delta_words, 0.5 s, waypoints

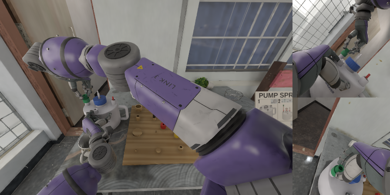R -316 249 445, 0 100 0, 29 0 96, 22, tips 14 27 124, 23 65 125, 6 63 125, -10 42 57. L -217 311 376, 7 13 99, 97 20 -10, 42, tips 15 -8 125, 15 -86 125, 6 -44 74, -10 -40 66. Base. Head -48 31. Camera 443, 0 51 86, 100 0 0

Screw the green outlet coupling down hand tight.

R away 1 ccw 52 open 6t500499500i500503501m500504500r500498508 L right 1 down 3 tipright 1 close 3t500500500i497504500m500500500r500500500 B500500500 E500500
